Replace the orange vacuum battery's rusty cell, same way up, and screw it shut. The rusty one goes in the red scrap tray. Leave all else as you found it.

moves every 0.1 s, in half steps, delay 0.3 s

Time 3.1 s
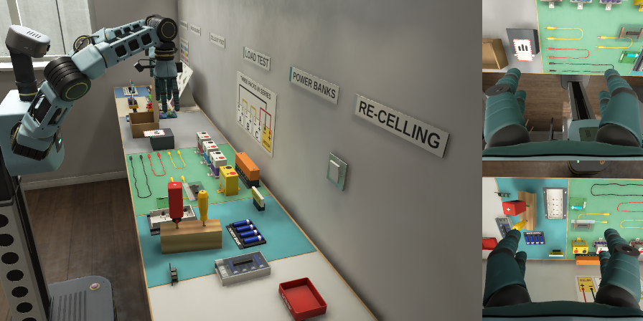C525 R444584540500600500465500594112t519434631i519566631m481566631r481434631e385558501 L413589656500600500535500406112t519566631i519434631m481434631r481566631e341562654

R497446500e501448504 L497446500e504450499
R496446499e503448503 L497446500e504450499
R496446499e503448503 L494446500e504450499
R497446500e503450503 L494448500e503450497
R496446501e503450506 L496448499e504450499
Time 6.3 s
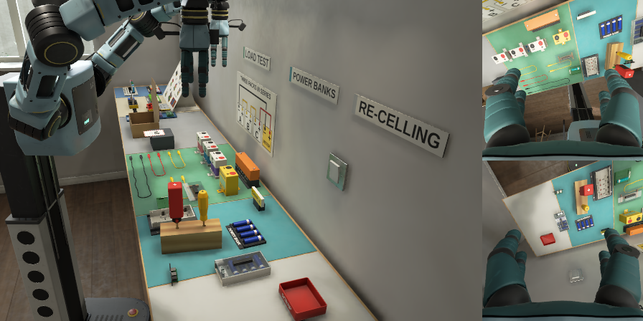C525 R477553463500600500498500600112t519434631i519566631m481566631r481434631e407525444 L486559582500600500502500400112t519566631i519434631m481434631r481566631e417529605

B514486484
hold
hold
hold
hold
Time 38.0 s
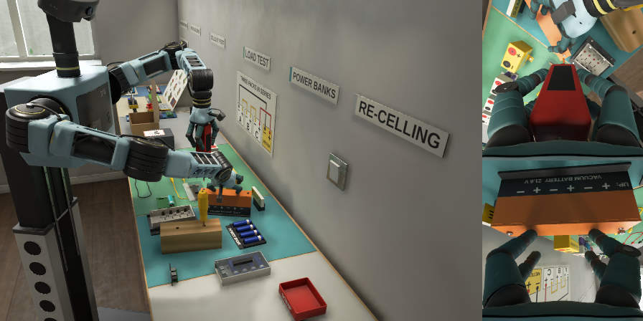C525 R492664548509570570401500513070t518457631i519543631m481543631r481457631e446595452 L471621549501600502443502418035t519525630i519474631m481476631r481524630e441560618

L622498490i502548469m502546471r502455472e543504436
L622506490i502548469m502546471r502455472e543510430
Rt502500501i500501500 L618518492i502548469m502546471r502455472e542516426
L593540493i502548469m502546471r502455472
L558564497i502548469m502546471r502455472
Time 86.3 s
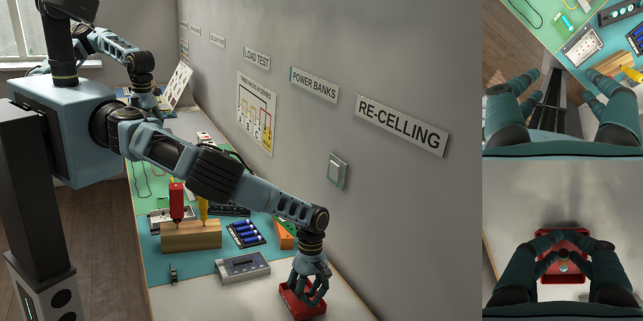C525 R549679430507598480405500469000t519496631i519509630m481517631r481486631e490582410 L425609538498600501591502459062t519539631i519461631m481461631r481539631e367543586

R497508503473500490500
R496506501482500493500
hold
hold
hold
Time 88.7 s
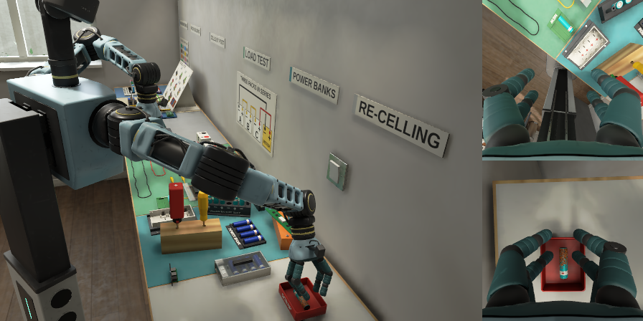C525 R549669429516588454405501469028t519478631i519522631m481522631r481478631e492582412 L427621542495600499582504442078t519547631i519453631m481453631r481547631e370549589

L518638547490562507500e534584503
R497492500 L518632547490560507500e534580498
L515622541490554504500
L509602533493540501500
L505580520497526500500
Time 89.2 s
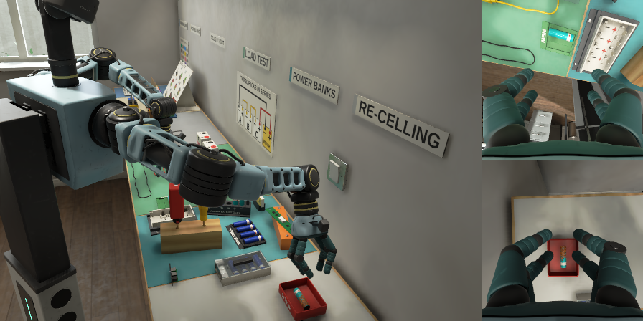C525 R549654429515588454405500469028t519478631i519522631m481522631r481478631e486581406 L431651553486599496547503412079t519548631i519452631m481452631r481548631e377566591

L501548510
hold
hold
L497500500499500499500
hold
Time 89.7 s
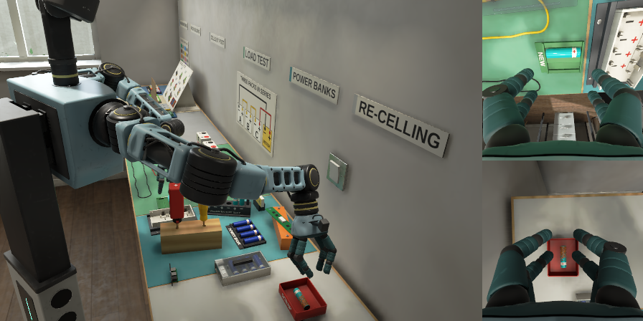C525 R549654429515587454405500469028t519478631i519522631m481522631r481478631e486581406 L433670558483598496524500403079t519548631i519452631m481452631r481548631e382579590

hold
L501526501500496500500
L506554500500492500500
L504568499
L501562499501496499500
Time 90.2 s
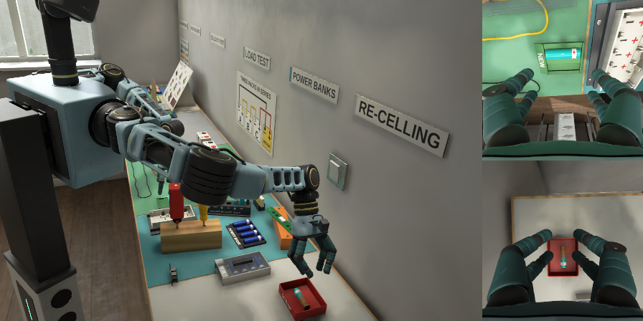C525 R549654429515587454405500469028t519478631i519522631m481522631r481478631e486581406 L433671558483598495524500403079t519548631i519452631m481452631r481548631e382580590

L499546499
L497530500
L497516500
hold
hold
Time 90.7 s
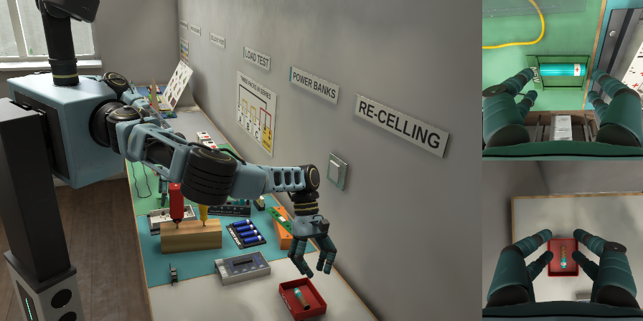C525 R549654429515587454405500469028t519478631i519522631m481522631r481478631e486581406 L435683558483598495528500404079t519548631i519452631m481452631r481548631e385587588

hold
L496498499t500494500i500507500m500507500r500494500
L494498497500498500500t500488500i500513500m500513500r500488500
Lt500488500r500488500
Lt500497500i500505500m500505500r500495500
Lt500493499i500512499m500511499r500488499
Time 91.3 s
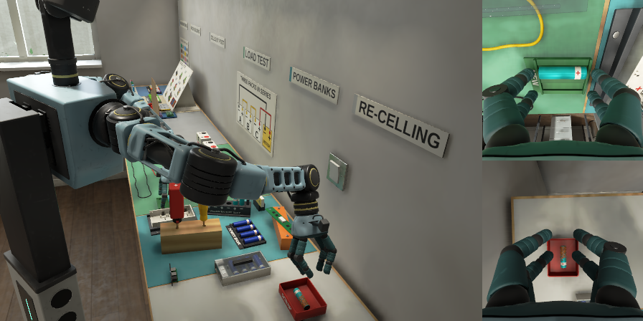C525 R549654429515587454405500469028t519478631i519522631m481522631r481478631e486581406 L434685558483598495528500404074t519545631i519455631m481455631r481546631e385589587

Lt500487498i500522497m500519497r500481497
Lt500484498i500525496m500522496r500478496
Lt500481497i500529494m500520495r500480495
Lt500484498i500524496m500507498r500492498
Lt500487498i500518497m500496501r500503501
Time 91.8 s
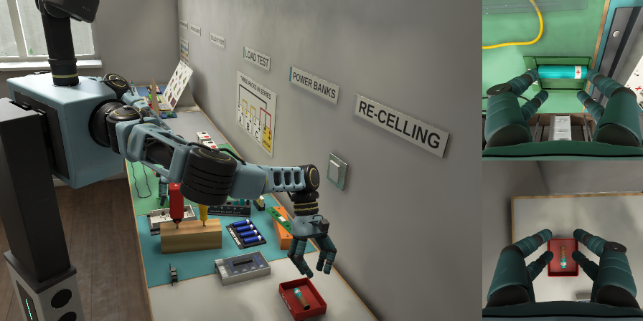C525 R549654429515587454405500469028t519478631i519522631m481522631r481478631e486581406 L434685558483598495529500404060t519538631i519462631m481474630r481527630e385589587

Lt500490499i500515498m500490503r500511503
Lt500492500i500512499m500488503r500512503
Lt500494500i500510499m500490502r500511502
Li500509499m500492501r500508501
Lt500495500i500508500m500494501r500506501
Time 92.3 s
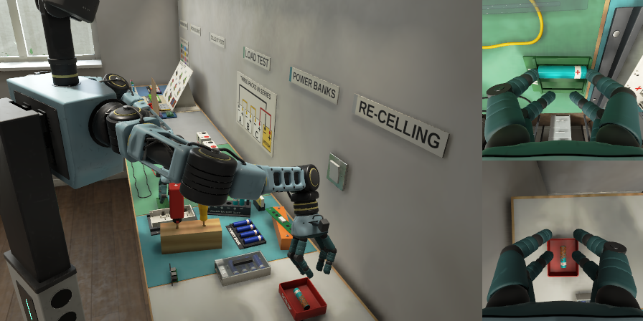C525 R549654429515587454405500469028t519478631i519522631m481522631r481478631e486581406 L434685558483598495529500404060t519537631i519462631m481480629r481521629e385589587

Lt500494500i500509500m500498501r500502501
L496498501t500490500i500515499m500504500r500496500
Lt500487498i500521497m500511498r500489498
Lt500485498i500524496m500513497r500487497
Lt500488498i500520497m500506498r500493498
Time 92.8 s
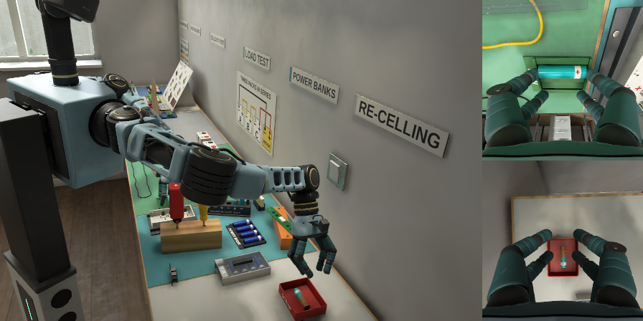C525 R549654429515587454405500469028t519478631i519522631m481522631r481478631e486581406 L434685558483598495529500404061t519538631i519461631m481470631r481530631e385589587

Lt500491499i500516498m500498500r500502500
Lt500493500i500513499m500492502r500508502
Rt500488500i500512500m500512500r500488500 L497494500t500495500i500510499m500490502r500510502
Rt500476500i500524500m500524500r500476500 L497486500i500509500m500492502r500509502
Rt500472500i500528500m500528500r500472500 L497470500t500495500i500508500m500494501
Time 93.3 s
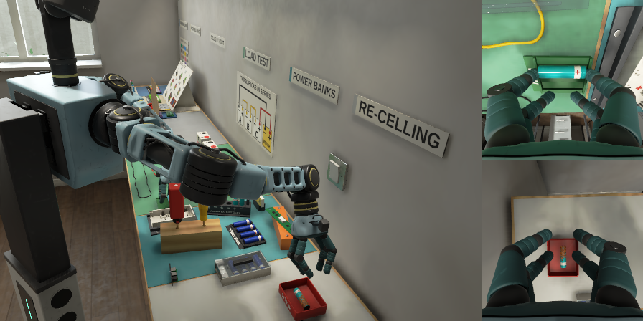C525 R549654429515587454405500469028t519478631i519522631m481522631r481478631e486581406 L434685558483598495529500404060t519537631i519461631m481479629r481521629e385588587

L496450499t500493499i500511499m500499500r500501500
L500422500497488497500t500490499i500517498m500506499r500494499
L508392503494470491500t500485498i500523496m500513497r500487497
L515370504490452487500e454434525
L518358505487440487500t500488498i500519497m500504499r500496499e446430525
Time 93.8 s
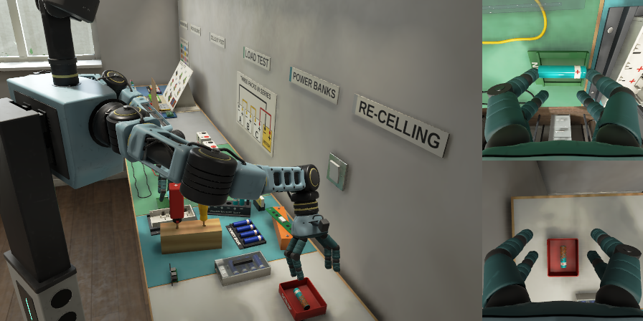C525 R549654429515587454405500469083t519450631i519549632m481549631r481451632e486581406 L434678558483599495529500404060t519538631i519461632m481471631r481530631e384586588

R488490514501490504500m500501500 L521366505483430488500t500491499i500515498m500496501r500504501
R474480539503476514500 L524390507479422490500t500493500i500512499m500492502r500508502
R457468570507458524500 L527422507475418491500t500494500i500510499m500491502r500509502
R442456598508442531500 L528450509470416492500t500495500i500509499m500492501r500507501
R432450614511432534500 L528468509465418495500r500506501
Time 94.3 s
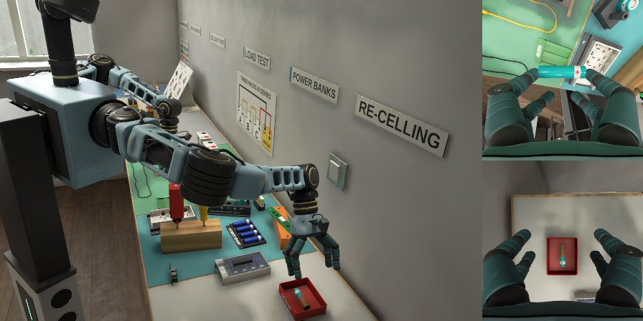C525 R548654430515588455406499466087t519448631i519552631m481551631r481448631e486581406 L438650559497598483564489424060t519537631i519461631m481479629r481522629e373572594

R427446621512426536500 L527474507462420498500
R426446622514424534500 L525476509459420501500t500492499i500514498m500503499r500497499
R426446622515422533500 L527476507456422504500t500488498i500519497m500509498r500490498e473512507
R425448621515422530500 L527478507452426508500t500485498i500524496m500514497r500485497
R425448621515420527500 L527476507449428511500t500486498i500522496m500510498r500490498
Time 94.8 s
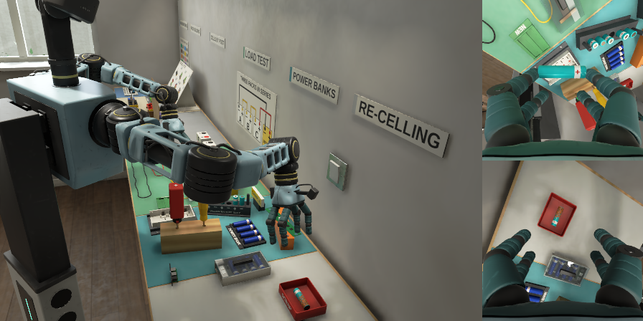C525 R535644453512594468434483426087t519448631i519552631m481552631r481448631e487580407 L446640560518591464595474482061t519538631i519461631m481470630r481531631e364572597

R425448623515420524500 L528476509446430513500t500490499i500517498m500501500r500499500
R425446623518420521500 L527478507445434515500t500492499i500514498m500494501r500507501
R425446623518418519500 L528478509442438518500t500493500i500512499m500491502r500509502
R426446622521418516500 L527478507437440519500t500494500i500510499m500491502r500509501
R425446623521418513500e533474571 L528476506435444522500t500495500i500509500m500493502r500507501
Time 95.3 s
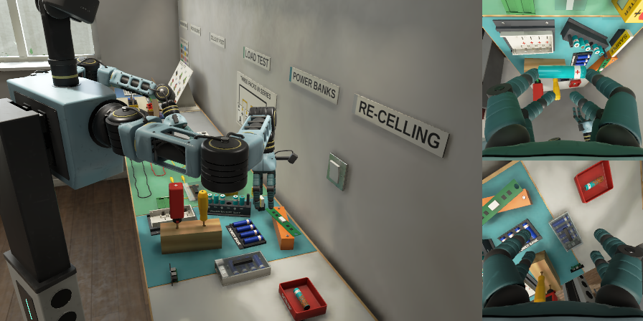C525 R519633481507598484493485401087t519448631i519552631m481552631r481448631e494578415 L453635561537576447588488545060t519537631i519461631m481481628r481520629e358575598

R425448623522418509500 L527476507433448523500t500495500i500508500m500495501r500506501
R425446621523418506500 L527478507430452526500t500493499i500511499m500499500r500501500
R425448621524418505500 L527478507429456527500t500490499i500516498m500506499r500494499
R425448623524418502500 L528478506426460527500t500486498i500523496m500513497r500487497
R425448623525420498500 L530478505425464529500t500485498i500524496m500513497r500487497
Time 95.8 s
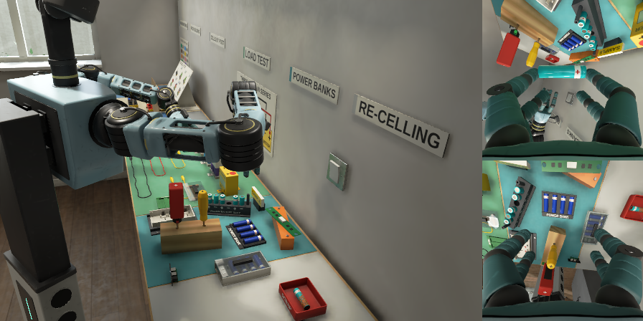C525 R504621509502600502554500416087t519448631i519552631m481552631r481448631e502574430 L460629563553555435559532574061t519538631i519461631m481470631r481530631e356582599

R425446623527420496500 L530480505423470530500t500488498i500520497m500505499r500495499
R425446623528420492500e500476595 L530482505422474531500t500491499i500516498m500497501r500503501
R426448622528420489500e493476599 L527486505422480531500t500493500i500513499m500492502r500508502
R425448621530422488500e487478596 L527494505423484530500t500494500i500511499m500491502r500509502
R432458611528428486500 L523498503432488527500i500509499m500492501r500508501
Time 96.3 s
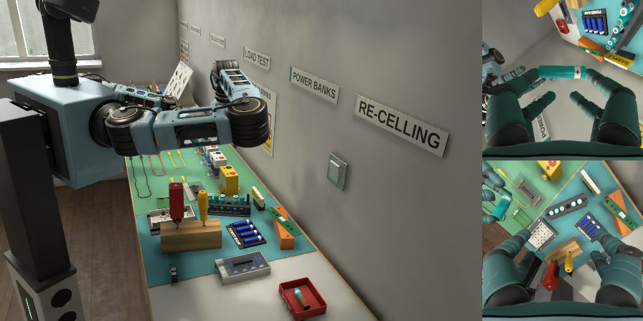C525 R488610536496598518593510464087t519448631i519552631m481552631r481448631e505569450 L468624564563528427525581553060t519537631i519461631m481481628r481519628e358589598

R441474594526440486500 L518500502446492522500t500494500i500508500m500494501r500506501
R458500566519458490500 L513500499463496514500i500509499
R477530534511478495500 Lt500491499i500514498m500503499r500497499
R491552511 L503498497493500501500t500487498i500520497m500510498r500490498
R499560499 Lt500483497i500525495m500515496r500484496
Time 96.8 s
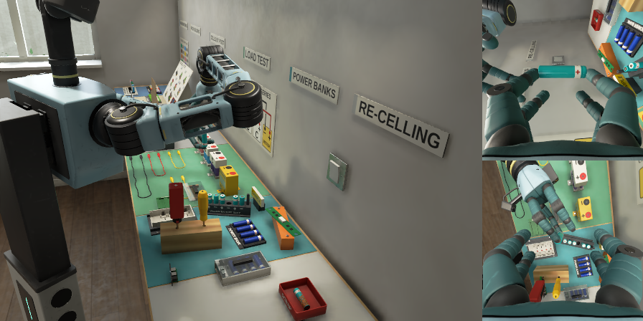C525 R473601561492594534598502519087t519448631i519552631m481552631r481448631e503565470 L473623566567503426501600505061t519538631i519461631m481471631r481530631e364598595

R500556497 Lt500485498i500523496m500511498r500489498
R499544499 Lt500489499i500518498m500501500r500499500
R497528500 Lt500491499i500515498m500493502r500507502
Lt500493499i500512499m500490502r500510502
R497504497 Lt500494500i500510499m500491502r500510502
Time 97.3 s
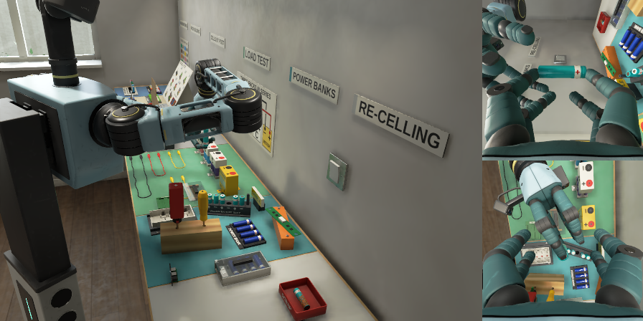C525 R472612564491593536597500525087t519448631i519552631m481552631r481448631e503569473 L474622565567500426500600500059t519537631i519462631m481483628r481517628e365599594

Lt500495500i500509499m500492501r500508501
Li500508500m500494501r500506501
Lt500493499i500509499m500498500r500502500
Lt500490499i500515498m500505499r500495499
Lt500485498i500522496m500512497r500487497
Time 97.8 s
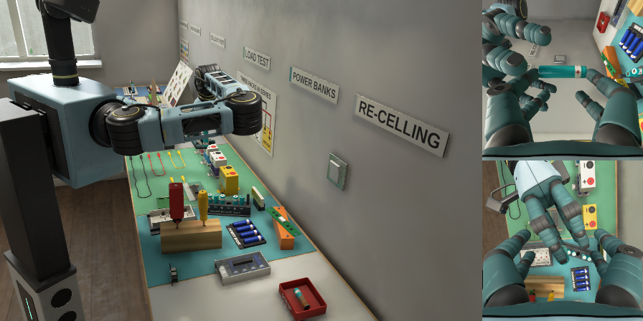C525 R471615564491593536597500525087t519448631i519552631m481552631r481448631e503571473 L474622566567500426500600500061t519538631i519462631m481472631r481529630e365599594

Lt500484497i500525495m500515496r500485496
R499498496 Lt500486498i500521496m500508498r500492498
Lt500489499i500517498m500498501r500502501
Lt500492500i500513499m500492503r500508503
Lt500493500i500511499m500490503r500510503
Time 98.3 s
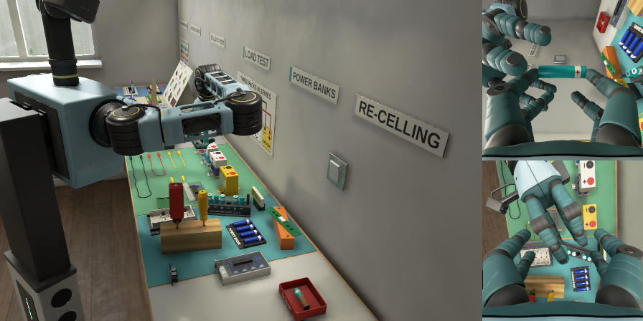C525 R472615564491593536597500525087t519448631i519552631m481552631r481448631e503571472 L474622566567500426500600500059t519537631i519462631m481481628r481519628e365599594

Lt500494500i500510500m500491502r500509502
Rm500492500r500507500 Lt500495500i500508500m500493501r500507501
Rm500482501r500518501 Li500507500m500495500r500506500
Lt500494500i500509499m500499500r500501500
Rm500487501r500514501 Lt500490499i500515498m500505499r500495499
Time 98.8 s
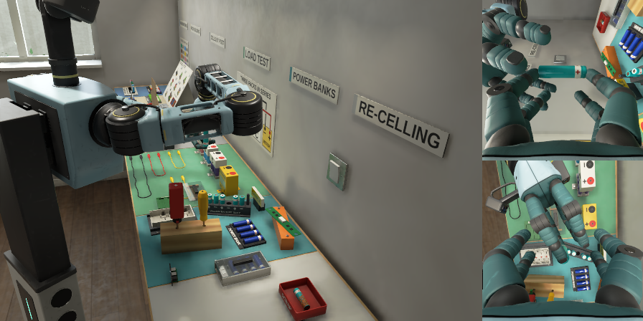C525 R472615564491593536597500525087t519448631i519552631m481552631r481448631e503571472 L474622566567500426500600500061t519538631i519461631m481473631r481528631e365599594

Rm500488501r500512501 Lt500485498i500522496m500513497r500487497
Rm500489501r500512501 Lt500481497i500528494m500518495r500482495
Rm500489500r500512500 Lt500484497i500524495m500511497r500489497
Rm500488500r500512500 Lt500488498i500519497m500499500r500500501
Rm500488499r500512499 Lt500491499i500515498m500491502r500509502
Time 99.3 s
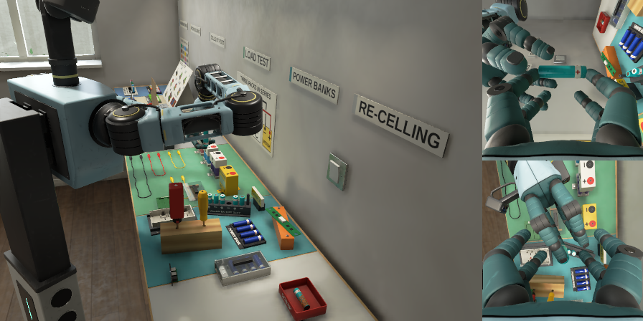C525 R472615564491593536597500525087t519448631i519552631m481532633r481469633e503571472 L474622566567500426500600500059t519537631i519462631m481477630r481524629e365599594

Rm500488499r500512499 Lt500493500i500512499m500489503r500511503
Rm500488498r500511498 Lt500494500i500510499m500490502r500510502
Rm500491498r500509498 Lt500494500i500509499m500492501r500508501
Rm500487497r500513496 Lt500494500i500508500m500494501r500506501
Lt500493499i500510499m500498500r500502500
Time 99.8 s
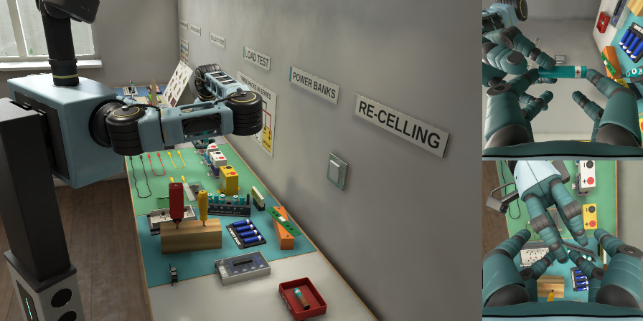C525 R472615564491593536597500525087t519448631i519552631m481516632r481485633e503571472 L474622566567500426500600500060t519538631i519462631m481476630r481524630e365599594

Lt500494500i500509499m500502500r500498500
Lt500498500i500503500m500502500r500498500
Rr500513496 Lt500501500i500499500m500500499r500500499
Lt500503500i500497500m500496500r500503500
Lt500505500i500495500m500494500r500506500
Lt500511500i500489500m500483501r500517501
